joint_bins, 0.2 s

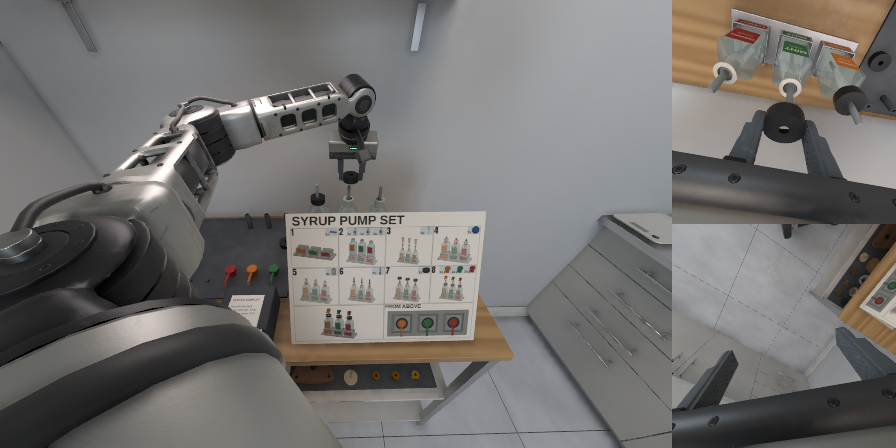R joints -18 131 40 103 -49 94 -145, 370 -285 432, 0 0 -100, 0 100 0, 110. L joints 92 61 -84 85 74 -90 65, 525 419 258, 22 20 -96, -68 74 0, 41. Torso joints 480. Base. Head 44 40. Camera 101 59 544, 55 54 -64, 70 -71 0

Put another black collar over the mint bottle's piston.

128 128 128 128 128 128 127 255 128 128 128 129 128 127 129 83 128 128 128 129 128 128
